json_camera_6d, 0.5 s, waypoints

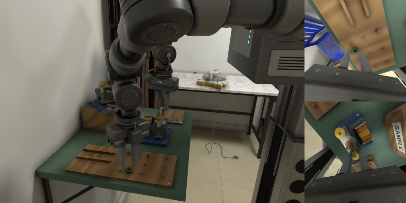R 40 20 863, -2 94 35, -88 -18 44, 24. L -69 174 640, -2 94 35, 79 -20 58, 29. Base. Camera 435, 2 -94 -35
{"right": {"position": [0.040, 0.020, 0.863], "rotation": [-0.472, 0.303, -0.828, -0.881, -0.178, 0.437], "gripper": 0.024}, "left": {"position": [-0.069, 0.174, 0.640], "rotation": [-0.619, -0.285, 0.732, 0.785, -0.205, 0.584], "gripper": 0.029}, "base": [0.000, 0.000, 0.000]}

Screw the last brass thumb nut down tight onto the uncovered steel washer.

{"right": {"position": [0.040, 0.021, 0.863], "rotation": [-1.000, -0.015, 0.006, 0.011, -0.349, 0.937], "gripper": 0.014}, "left": {"position": [-0.069, 0.174, 0.640], "rotation": [-0.619, -0.285, 0.732, 0.785, -0.204, 0.584], "gripper": 0.029}, "base": [0.000, 0.000, 0.000]}
